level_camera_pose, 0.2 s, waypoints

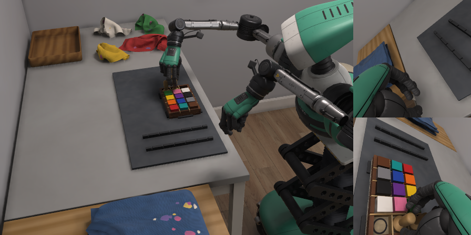R -40 846 1507, 1 100 -4, -30 -3 -95, 33, tips 15 23 124, 24 71 126, 6 71 125, -10 41 61, -22 40 57. L 149 779 1065, 2 100 0, 97 -2 23, 15, tips 15 -32 125, 24 -62 126, 6 -62 125, -10 -40 66, -21 -39 59. Base. Camera 1721, -2 56 83, 100 4 0
R490711627501600496470497405033t500500500i500500500m500500500r500500500l500500500 L537695516502600500597498523015t500500500i500500500m500500500r500500500l500500500 B500500500

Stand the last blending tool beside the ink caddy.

R490708627501600496470497405033t500499500r500499504l501499503 L537695516501600499597500523016r499500500
